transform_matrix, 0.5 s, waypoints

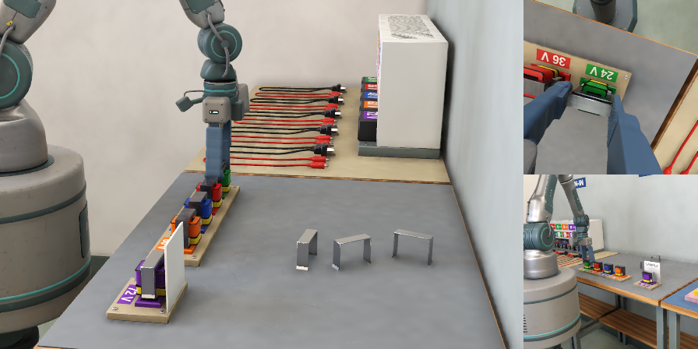R 439 1 58, 0 -1 -100, 40 92 -1, 60. Camera 152 -1392 481, 25 92 -29, 97 -26 0
matrix: -0.919 0.395 0.000 0.439 0.395 0.918 -0.009 0.001 -0.004 -0.008 -1.000 0.058; gripper: 0.060

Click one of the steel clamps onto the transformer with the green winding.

matrix: -0.919 0.395 0.003 0.438 0.395 0.919 -0.009 0.002 -0.006 -0.007 -1.000 0.038; gripper: 0.030
